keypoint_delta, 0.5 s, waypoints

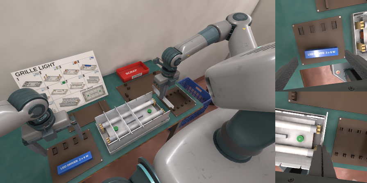R 160 604 527, 0 100 0, 84 1 54, 1. L -277 568 231, 0 100 0, 86 0 51, 128. Base. Camera 734, 2 73 68, 100 -3 0

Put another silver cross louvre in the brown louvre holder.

R624559578505499504498499499 L501500500499499501499499501 B500500500
